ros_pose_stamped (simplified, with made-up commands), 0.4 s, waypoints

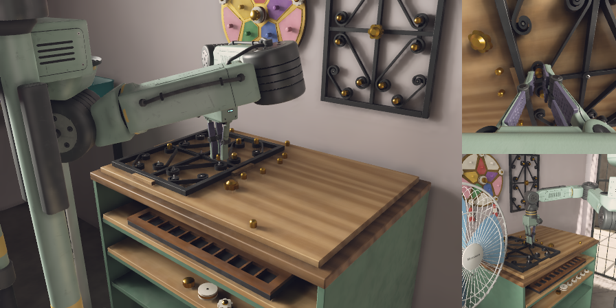R 663 54 64, 0 0 -100, 15 99 0, 14. Base. Camera -136 -697 477, 70 62 -36, 66 -75 -2
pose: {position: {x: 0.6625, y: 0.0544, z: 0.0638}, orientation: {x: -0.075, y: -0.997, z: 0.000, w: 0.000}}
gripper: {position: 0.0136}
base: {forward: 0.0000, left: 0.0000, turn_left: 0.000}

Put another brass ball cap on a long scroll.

pose: {position: {x: 0.6629, y: 0.0543, z: 0.0602}, orientation: {x: -0.075, y: -0.997, z: 0.000, w: 0.000}}
gripper: {position: 0.0084}
